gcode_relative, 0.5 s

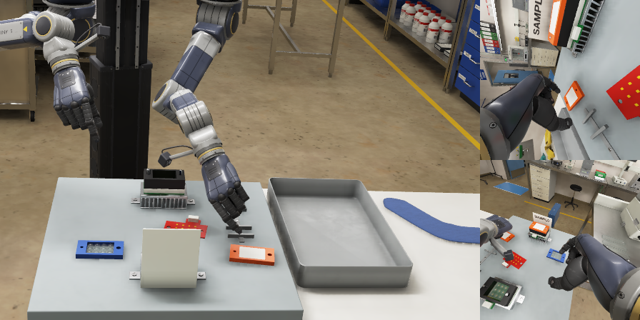R 467 -260 224, 16 40 -91, 93 -38 0, 39, tips 15 10 124, 15 84 125, 6 43 74, -10 40 66, -21 39 59. L 675 -12 71, 28 53 -80, -88 48 1, 43, tips 15 -7 124, 15 -86 125, 6 -44 74, -10 -40 66, -21 -39 60. Base. Camera 1785 -678 815, -78 46 -42, 47 88 10

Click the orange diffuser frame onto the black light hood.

T1 G91 G1 X0.0 Y0.0 Z0.0 A0.0 B0.0 C0.0 S39.0
T2 G91 G1 X42.3 Y14.4 Z-11.1 A0.3 B-0.2 C-1.0 S43.3
